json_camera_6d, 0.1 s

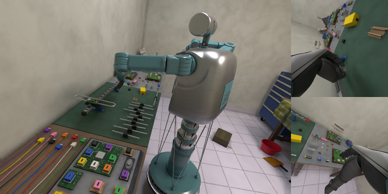R 328 -342 1470, -14 89 43, -74 -38 55, 96, tips 15 -12 123, 21 106 124, 4 106 125. L -234 -74 1249, -54 72 44, -20 41 -89, 10, tips 15 -34 124, 25 -62 126, 6 -56 125. Base. Camera 1376, 14 -89 -44
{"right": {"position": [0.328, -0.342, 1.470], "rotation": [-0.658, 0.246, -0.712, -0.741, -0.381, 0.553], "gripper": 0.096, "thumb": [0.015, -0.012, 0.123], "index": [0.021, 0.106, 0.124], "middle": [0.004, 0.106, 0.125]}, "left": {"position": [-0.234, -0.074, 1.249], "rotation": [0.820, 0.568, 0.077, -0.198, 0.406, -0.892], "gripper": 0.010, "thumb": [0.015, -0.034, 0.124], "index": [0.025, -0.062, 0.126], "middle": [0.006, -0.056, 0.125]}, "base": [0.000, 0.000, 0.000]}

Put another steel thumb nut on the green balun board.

{"right": {"position": [0.328, -0.342, 1.470], "rotation": [-0.658, 0.247, -0.711, -0.741, -0.383, 0.552], "gripper": 0.096, "thumb": [0.015, -0.012, 0.123], "index": [0.021, 0.106, 0.124], "middle": [0.004, 0.106, 0.125]}, "left": {"position": [-0.245, -0.068, 1.193], "rotation": [0.824, 0.563, 0.072, -0.197, 0.403, -0.894], "gripper": 0.000, "thumb": [0.017, -0.047, 0.120], "index": [0.022, -0.050, 0.122], "middle": [0.006, -0.052, 0.123]}, "base": [0.000, 0.000, 0.000]}
